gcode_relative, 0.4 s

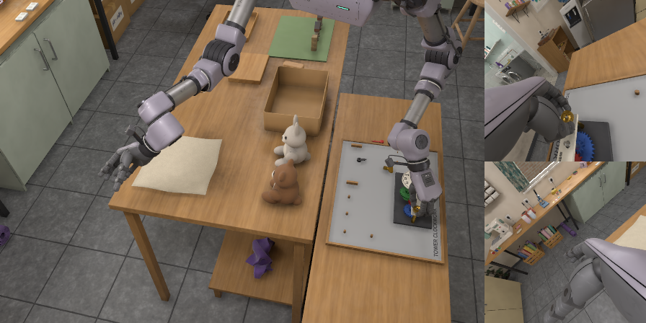R 774 -276 354, 87 -8 -49, -31 -86 -40, 96, tips 15 -12 123, 26 105 124, 5 106 125, -16 106 122, -40 102 103. L 228 434 91, 1 3 -100, -61 -79 -3, 18, tips 15 -30 124, 22 -64 125, 5 -63 125, -12 -42 57, -28 -40 51. Base. Camera 1211 526 1305, -53 -41 -74, -56 83 -6

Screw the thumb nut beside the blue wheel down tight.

T2 G91 G1 X-1.0 Y0.3 Z0.2 A0.0 B-0.1 C-39.4 S3.6
T2 M100 (ring) -0.2 -1.2 -1.1
T2 M100 (little) -0.2 -0.8 -1.2
